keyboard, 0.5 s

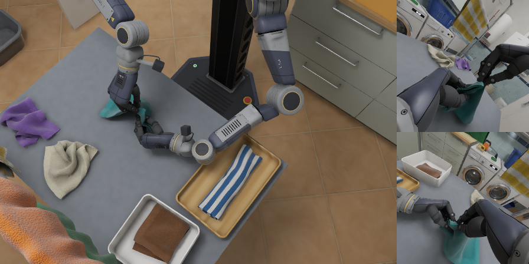R -192 942 461, 17 98 -5, -58 6 -81, 0, tips 15 40 125, 22 51 126, 3 49 126, -13 47 122, -28 49 109. L -185 1005 451, -49 17 85, 87 0 50, 0, tips 16 -37 125, 22 -52 126, 2 -48 126, -12 -47 122, -28 -49 109. Base. Camera 1099, 0 93 37, 100 0 0

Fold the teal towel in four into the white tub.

R> z51 thumb -5 -67 18 index 3 49 10 middle 0 37 6 ring -1 31 1 little -1 30 1
